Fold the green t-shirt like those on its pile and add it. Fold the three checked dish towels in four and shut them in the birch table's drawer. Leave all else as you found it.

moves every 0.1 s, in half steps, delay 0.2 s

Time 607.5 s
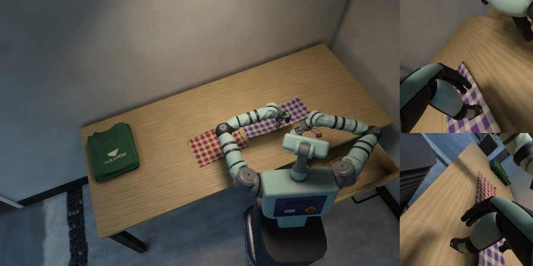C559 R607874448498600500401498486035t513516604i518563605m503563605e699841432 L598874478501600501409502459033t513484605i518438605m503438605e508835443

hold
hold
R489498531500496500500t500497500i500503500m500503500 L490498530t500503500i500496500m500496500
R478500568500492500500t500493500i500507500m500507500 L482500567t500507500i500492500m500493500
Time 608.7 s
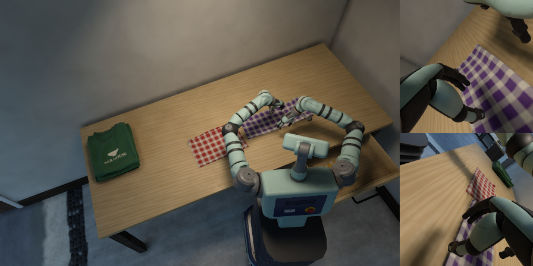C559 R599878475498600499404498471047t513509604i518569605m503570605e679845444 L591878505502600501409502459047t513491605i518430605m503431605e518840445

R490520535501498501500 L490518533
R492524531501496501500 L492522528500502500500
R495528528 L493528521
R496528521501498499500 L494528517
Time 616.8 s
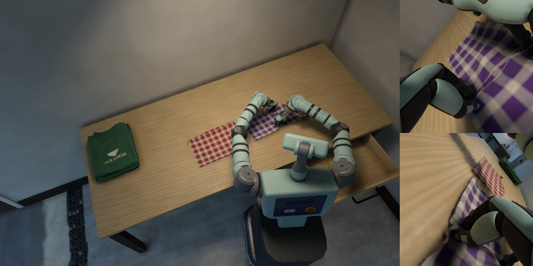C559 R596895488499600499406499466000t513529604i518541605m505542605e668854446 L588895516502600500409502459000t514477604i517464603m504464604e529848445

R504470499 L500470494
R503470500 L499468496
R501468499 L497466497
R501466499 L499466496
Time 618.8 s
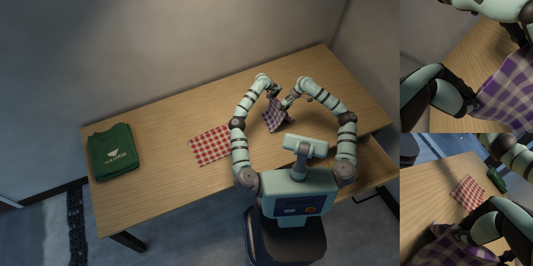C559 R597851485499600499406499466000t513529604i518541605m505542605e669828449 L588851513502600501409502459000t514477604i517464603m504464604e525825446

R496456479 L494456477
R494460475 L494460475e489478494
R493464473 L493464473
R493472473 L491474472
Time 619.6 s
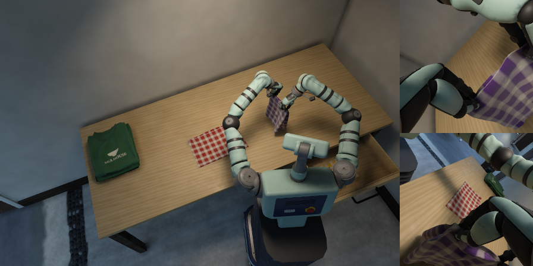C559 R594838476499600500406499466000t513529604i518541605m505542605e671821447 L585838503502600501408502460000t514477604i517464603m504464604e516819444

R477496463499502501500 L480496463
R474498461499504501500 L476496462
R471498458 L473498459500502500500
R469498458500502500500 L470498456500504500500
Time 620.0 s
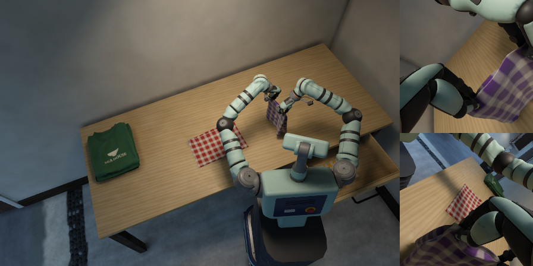C559 R590838468498600499405498469000t513529604i518541605m505542605e672821447 L581838496502600501408502461000t514477604i517464603m504464604e507819441

R466496455500502500500 L469498455497504500500
R463496452500502500500 L467496454497504500500
R466498455500502500500 L470496456
R479498470 L481496473
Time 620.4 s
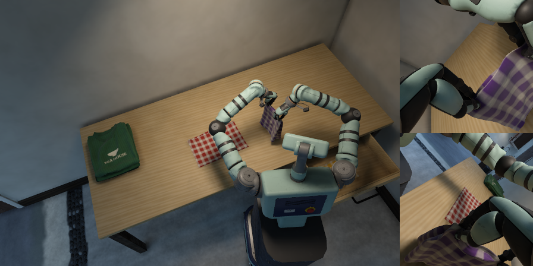C559 R582838459499600500405499470000t513529604i518541605m505542605e669819448 L574838486502600501407502464000t514477604i517464603m504464604e497820437

L494496489
hold
R504498499
hold
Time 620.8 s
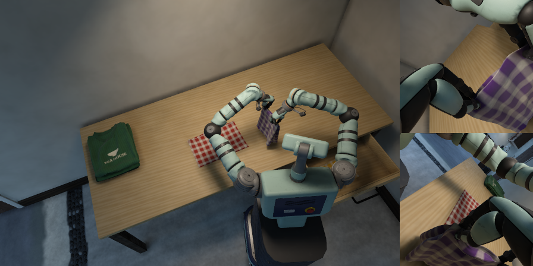C559 R579838455499600499404499471000t513529604i518541605m505542605e667819448 L571838483502600501407502464000t514477604i517464603m504464604e493820435

hold
hold
R503498497 L501496499
R503498497
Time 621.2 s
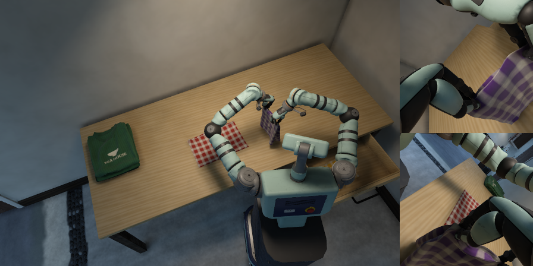C559 R579838455499600499404499471000t513529604i518541605m505542605e668819448 L571838483502600500407502464000t514477604i517464603m504464604e493820435

hold
hold
hold
hold
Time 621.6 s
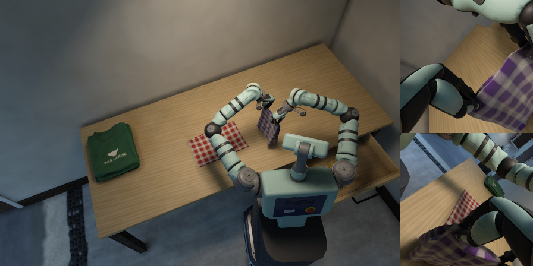C559 R580839455499600499404498471000t513529604i518541605m505542605e668819448 L571838483502600500407502464000t514477604i517464603m504464604e494820435

hold
hold
hold
hold
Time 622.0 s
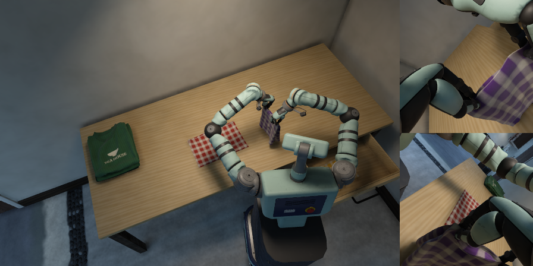C559 R580839455499600499404499471000t513529604i518541605m505542605e668819448 L571838483502600500407502464000t514477604i517464603m504464604e494820435

hold
hold
hold
hold
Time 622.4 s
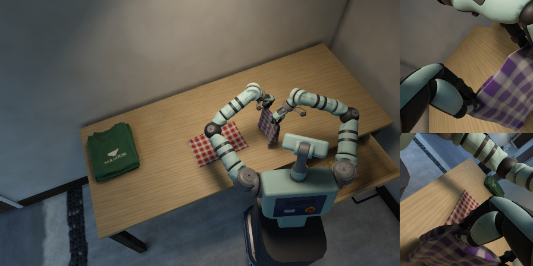C559 R580839455499600499404499471000t513529604i518541605m505542605e668819448 L571838483502600500407502464000t514477604i517464603m504464604e494820435

hold
hold
B494498503
B483495508
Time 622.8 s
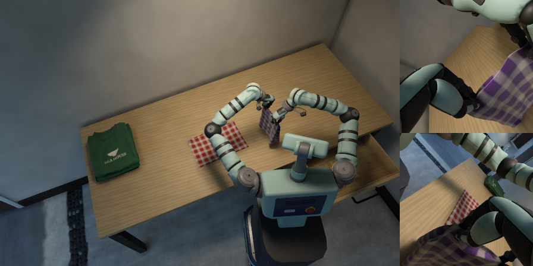C559 R580839455499600499404499471000t513529604i518541605m505542605e668819448 L571838483502600500407502464000t514477604i517464603m504464604e494820435

L503494491 B471492514
R504490484 B460489519
B450486523
R504496493501502501500 B444484526
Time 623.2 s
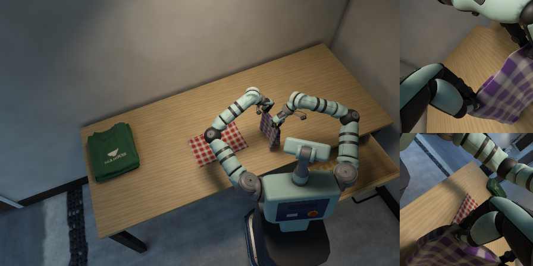C559 R579839444499600499406499467000t513529604i518541605m505542605e668819439 L570839471502600500408502461000t514477604i518464603m504464604e494820420

B441483527
R503498503500500500500 B441483528
B443484527
B449485524
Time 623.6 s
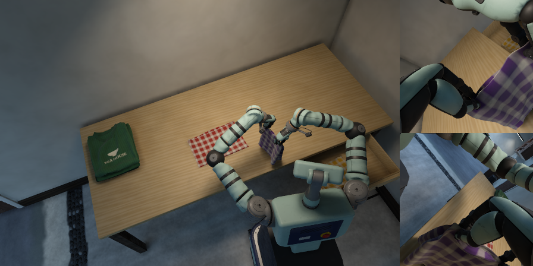C559 R580838416498600500408498460000t513529604i518541605m505542605e669819420 L569838443502600501412502453000t514477604i518464603m504464604e497820387

B457488520
R500500503 B467491516
B479494510
B492497504
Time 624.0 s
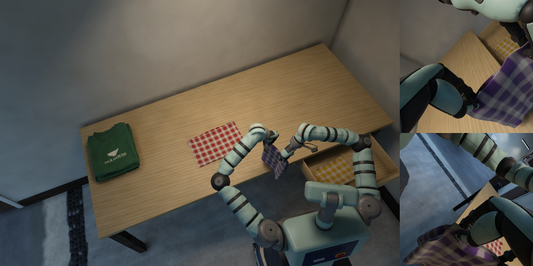C559 R583838396498600500411498454000t513529604i518541605m505542605e670819406 L570838422501600501415502448000t514477604i517464603m504464604e502820362

B499493499
B501482496
B501469494
B501457491
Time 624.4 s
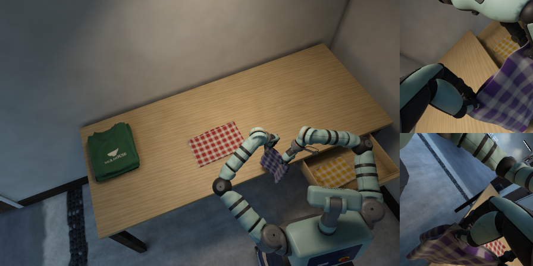C559 R585839396500600499411499454000t513529604i518541605m505542605e675819405 L571839422503600500415502447000t514477604i517464603m504464604e506820361

B501448489
B500442488
B500438487
B501438487
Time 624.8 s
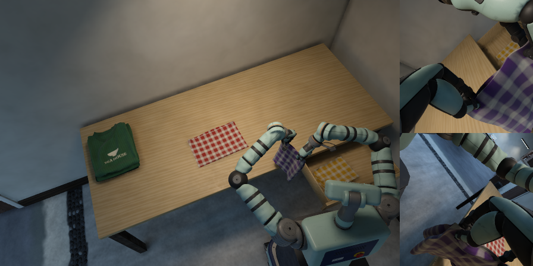C559 R615838403498600499410498457000t513529604i518541605m505542605e700819409 L603838429502600501413502451000t514477604i517464603m504464604e529820369

B501442488
B501447489
B501456490
B500466493
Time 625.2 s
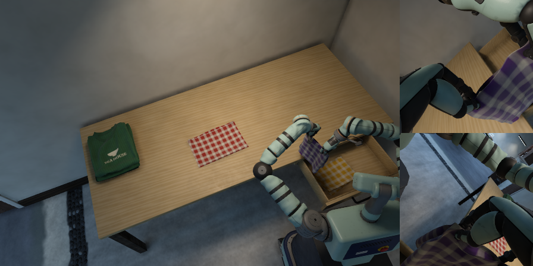C559 R641838409498600499408498460000t513529604i518541605m505542605e729819412 L630838435501600501412501453000t514477604i517464603m504464604e557820379

B500478495
hold
hold
hold
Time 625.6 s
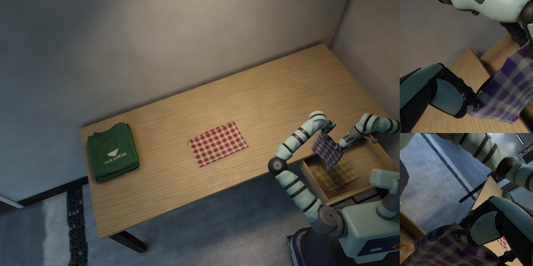C559 R653838411498600499408498462000t513529604i518541605m505542605e740819412 L642838437501600501411501455000t514477604i518464603m504464604e568820382

hold
hold
hold
hold
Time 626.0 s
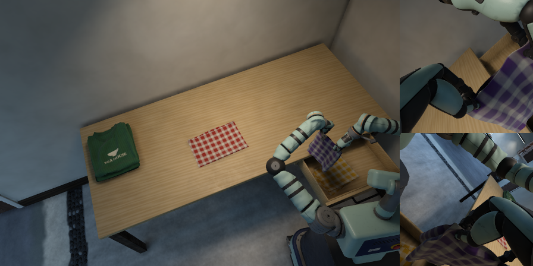C559 R651838410499600500408499462000t513529604i518541605m505542605e741819412 L641838437502600501411502455000t514476604i518464603m504464604e568820382

hold
hold
hold
hold
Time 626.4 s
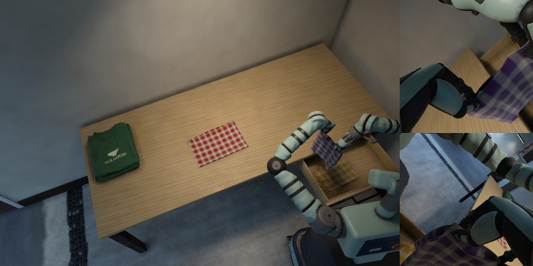C559 R652838410499600499408498462000t513529604i518541605m505542605e741819412 L641838437502600501411502455000t514476604i518464603m504464604e568820382

hold
hold
hold
hold
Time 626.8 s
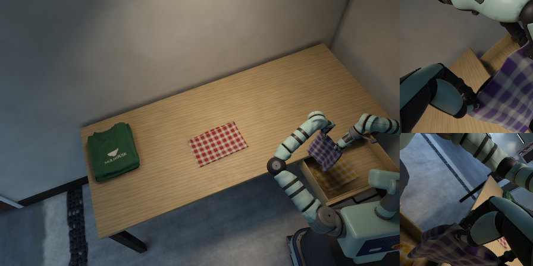C559 R652838410499600499408498461000t513529604i518541605m505542605e741819412 L641838437502600501411502455000t514476604i518464603m504464604e568820382

hold
hold
hold
hold
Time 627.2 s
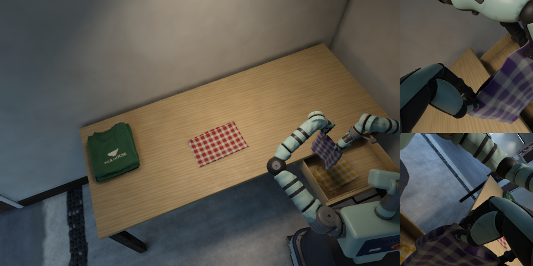C559 R652838410499600499408498461000t513529604i518541605m505542605e741819412 L641838437502600501411502455000t514476604i518464603m504464604e568820382

hold
hold
hold
hold
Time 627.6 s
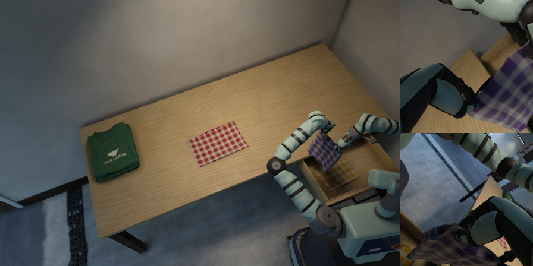C559 R652838410499600499408498461000t513529604i518541605m505542605e741819412 L641838437502600501411502455000t514476604i518464603m504464604e568820382

hold
hold
hold
hold
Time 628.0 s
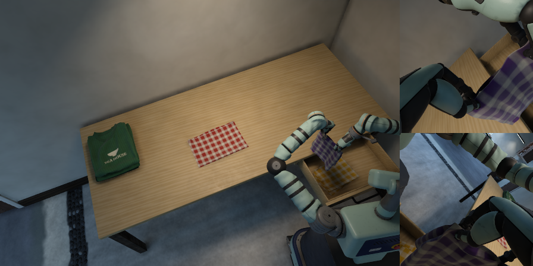C559 R652838410499600499408498461000t513529604i518541605m505542605e741819412 L641838437502600501411502455000t514476604i518464603m504464604e568820382

hold
hold
hold
hold
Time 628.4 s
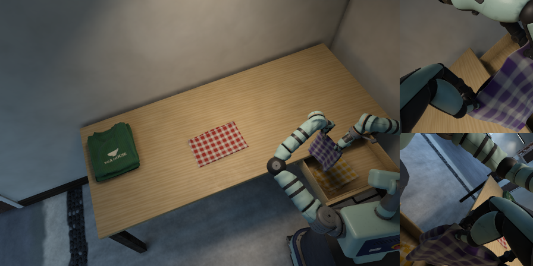C559 R652838410499600499408498461000t513529604i518541605m505542605e741819412 L641838437502600501411502455000t514476604i518464603m504464604e568820382

hold
hold
hold
hold
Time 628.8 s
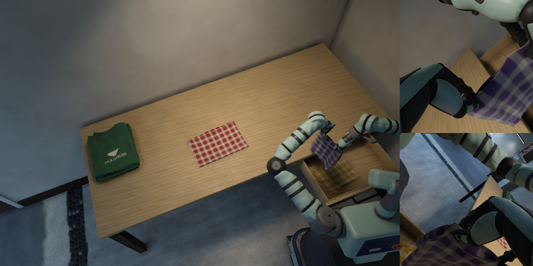C559 R652838410499600499408498461000t513529604i518541605m505542605e741819412 L641838437502600501411502455000t514476604i518464603m504464604e568820382

hold
hold
hold
hold
